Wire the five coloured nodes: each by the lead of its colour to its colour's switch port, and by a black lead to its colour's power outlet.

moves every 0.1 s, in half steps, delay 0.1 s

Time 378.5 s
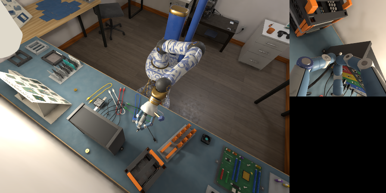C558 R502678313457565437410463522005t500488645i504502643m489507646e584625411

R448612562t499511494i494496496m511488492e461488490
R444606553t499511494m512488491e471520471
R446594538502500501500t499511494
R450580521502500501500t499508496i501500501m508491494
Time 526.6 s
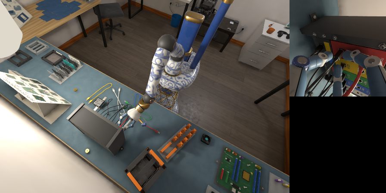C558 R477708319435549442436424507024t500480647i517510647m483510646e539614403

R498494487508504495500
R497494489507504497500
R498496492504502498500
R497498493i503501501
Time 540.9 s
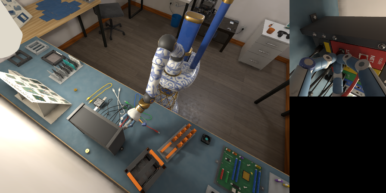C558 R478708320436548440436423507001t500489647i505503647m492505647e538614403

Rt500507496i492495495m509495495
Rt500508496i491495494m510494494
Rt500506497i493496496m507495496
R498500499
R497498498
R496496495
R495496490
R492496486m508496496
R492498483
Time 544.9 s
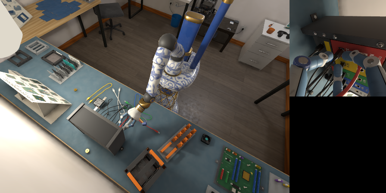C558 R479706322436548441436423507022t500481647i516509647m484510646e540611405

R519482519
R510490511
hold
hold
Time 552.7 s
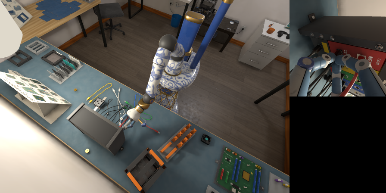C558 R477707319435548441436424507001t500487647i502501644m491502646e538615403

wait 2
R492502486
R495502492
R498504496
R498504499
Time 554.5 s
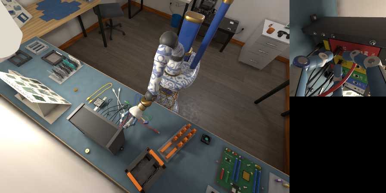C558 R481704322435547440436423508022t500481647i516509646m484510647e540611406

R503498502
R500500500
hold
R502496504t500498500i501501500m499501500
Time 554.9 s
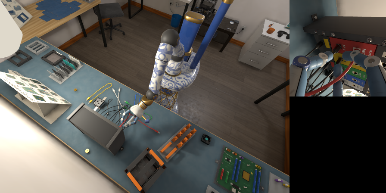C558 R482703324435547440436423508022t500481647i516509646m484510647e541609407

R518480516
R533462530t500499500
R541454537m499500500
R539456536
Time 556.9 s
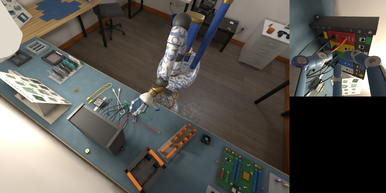C558 R496688336435547440436423508025t500479647i517510646m482510647e555596422

R501494510501508498500
R501488522501516498500
R496482530499532494500
R487482537498546492500
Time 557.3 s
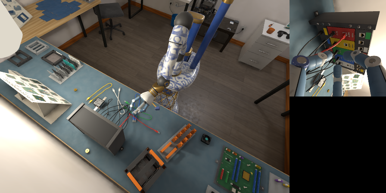C558 R495686340430549448436425516025t500479647i517510646m482510647e558595423

R482484541496554491500
R479486546496560491500
R476490546496562491500
R476494544494562491500
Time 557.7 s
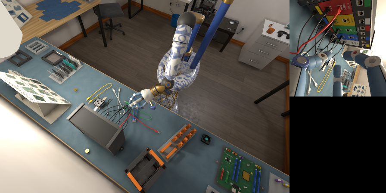C558 R491683350418553478443430543025t500479647i517510646m482510647e560595421

R474498543493564493500
R472500542493564493500
R470504541491562495500
R469506542490562496500
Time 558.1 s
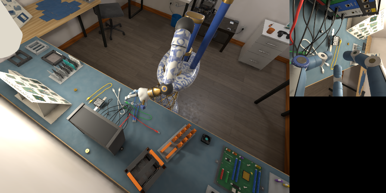C558 R485683360418557512465436569025t500479647i517510646m482510647e557599414

R469510542489562498500
R470514541491562499500
R470520541490562501500
R469524542490560501500
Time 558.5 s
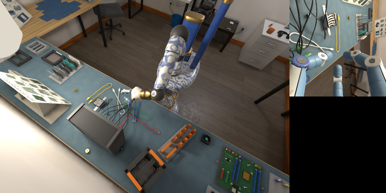C558 R479686369431560541499443582025t500479647i517510646m482510647e550606406

R468528544489560503500
R468532541491560504500
R467538543491560504500
R467544546491560506500
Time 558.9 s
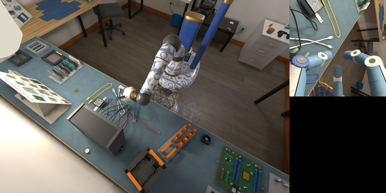C558 R473693379454563563537449578025t500479647i517510646m482510647e541616400

R468548548492560509500
R468554548492560509500
R468564553493560507500
R469570554493556507500
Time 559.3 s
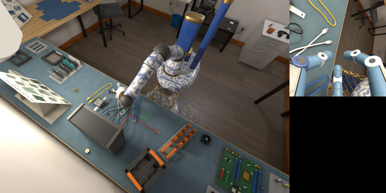C558 R467704390480565574570457557025t500479647i517510646m482510647e529628397

R473572552495548509500
R478570547498540508500e446554516
R485564540499528506500e451544522
R491556534498518503500
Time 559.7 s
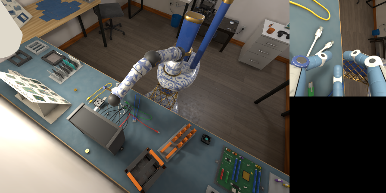C558 R463719400500566575586462534025t500479647i517510646m482510647e517640400

R497542524499508502500
R501528514499504502500
R499514506
hold
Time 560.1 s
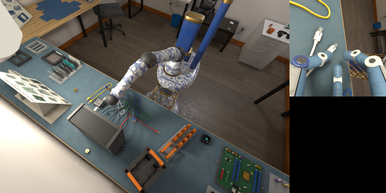C558 R463726404502566575588463530025t500479647i517510646m482510647e515643401

R500500500
hold
R501500503
R498504508
R498510515498500499500
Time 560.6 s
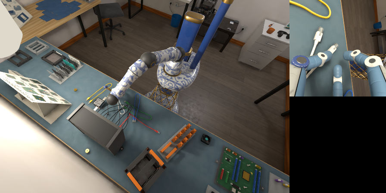C558 R462726404502567575588463530025t500479647i517510646m482510647e514643402

R498520522
R496526526
R495528523
R498526518497502501500
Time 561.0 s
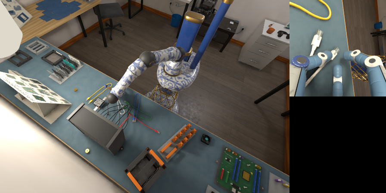C558 R462731409502567574588463531025t500479647i517510646m482510647e513643403

R500522512
R500516504
R500510500
R502506501
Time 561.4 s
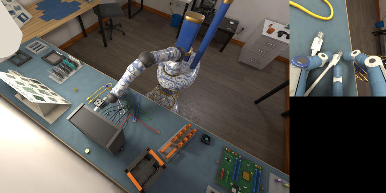C558 R461735411503568573588464530024t500481646i517510646m482511647e512644404

Rt500498501
Rt500497501
Rt500500501i498499500m502498500
Rt500503501i496498500m504497500
hold
Rt500503501i496497500m504497500
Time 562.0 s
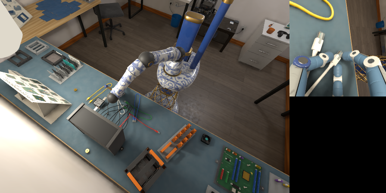C558 R461735411502568573588464530019t500484646i515509646m485509647e512644404

Rt500499500i499499499m501499499
Rt500504498i494496497m507496496
Rt500509495i489494493m513492492
Rt500511495i486492492m515491491
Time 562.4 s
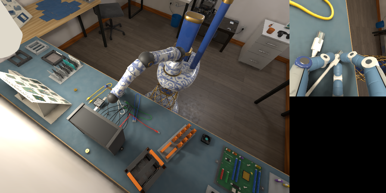C558 R461735411503568573588464530009t500486645i508505643m489508645e512644404

Rt500510495i491495494m512490492
Rt500509496i495497498m510490494
Rt500510495i495497497m511489492
hold
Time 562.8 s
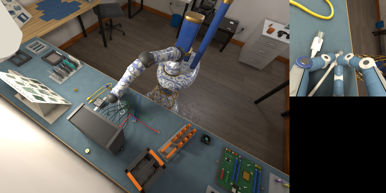C558 R462735411503568573588464530006t500487645i505503642m489508645e512645404

Ri495496497m512488492
R500498500
R501488506
R501476514500502500500t500508496i497498498m509489493
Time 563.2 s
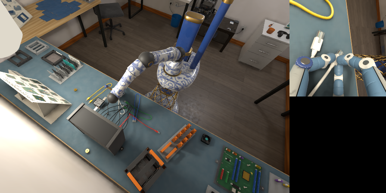C558 R462734411503568573588464530005t500487645i504502641m490508645e512644404

R498460522501504503500t500506497i500501500m505489495
R499448525500502504500
R501438524496490507500
R503432523491476506500t500505498i502501502m504492497
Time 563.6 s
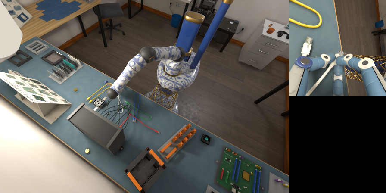C558 R462724416500569572589467532005t500486645i504503641m489508646e515633408

R503432518488464509500t500504498i504502502m502493497
R502434515487460511500t500505498i503502502m503492497
R504436509484458511500t500506497i501500500m505491496
R503436507481458512500t500507497i499499499m507491495
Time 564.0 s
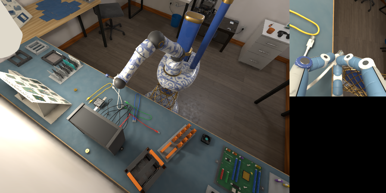C558 R462712419479574564580475555007t500486646i504503641m487507646e524617414

R502438504481460512500t500508496i499498499m508491494
R502438501482460515500
R502438497482460515500t500509496i498499499m510490494
R502436497481460516500t500508497i499500500m507491495
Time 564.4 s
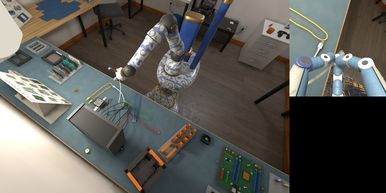C558 R462698418452578540558494581005t500486645i503501640m488507646e543598430

R500438496481460516500t500507497i500501501
R500438493481460516500i500500501
R499436490482460517500t500509496i498499499m509490494
R499434490483460520500t500510495i497498498m511489493
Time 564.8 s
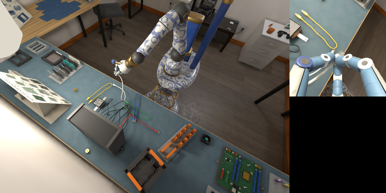C558 R461684416434574513531511594005t500486646i503502641m488507646e558590442

R497434489483462520500t500511494i496497496m511488492
R497432489484462518500t500507496i501500500m506491495
R496430488486460519500t500507497
R496428488487458520500t500508496i501500501m508490494
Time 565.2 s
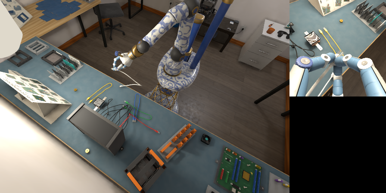C558 R461670413425564485501524597005t500486645i502501640m488507646e571588451

R494428487489458522500t500509495i499499499m510489493
R492426486492458521500t500510495i496498498m511488492
R489424487495458520500
R488424488497458520500
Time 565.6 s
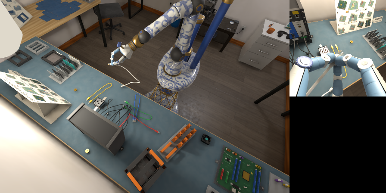C558 R460654409425551458468527591004t500486645i502501640m488507646e577588456

R484424488501458522500i497499498
R481426489504458521500
R478430489508458521500
R474432489511458521500
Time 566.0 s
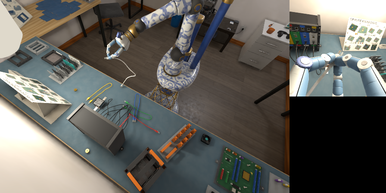C558 R457639406434542438439517577004t500486645i502501640m488507646e574588455

R467438489515460521500
R462446489518462520500
R457454490522462518500
R453460492525464517500
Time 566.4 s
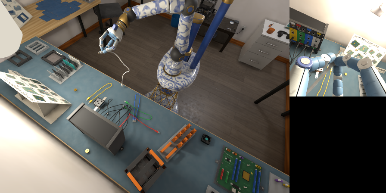C558 R449627404447544427418498558004t500486645i502501640m488507646e562589451

R448470494526466516500
R447478495528468515500
R445486497530470516500
R444490499530474516500
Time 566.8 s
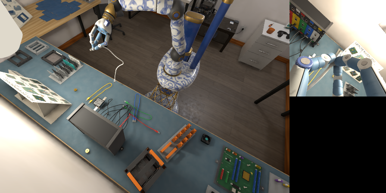C558 R439622403460555427408478534004t500486645i502501640m488507646e544594445

R442494499527480514500
R442498499520488513500
R446502500513494513500
R456502503507498511500i497498497
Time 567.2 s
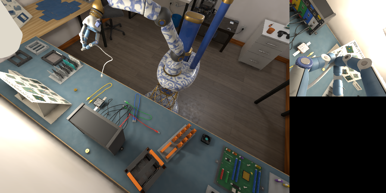C558 R427622404462563432408466520004t500486645i502501640m488507646e529602442

R466502502505500508500
R473502502503502507500t500508496i500499499m508489494
R484502500t500507497i503501502m506491496
hold
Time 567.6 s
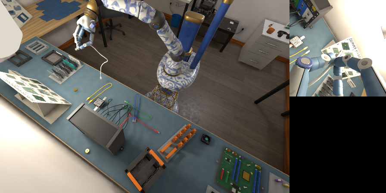C558 R421623404459563434410461519004t500486645i502500639m488507646e524606442

R500498500i502501502
Rm507491495
Rt500504498i504503503m504494497
hold
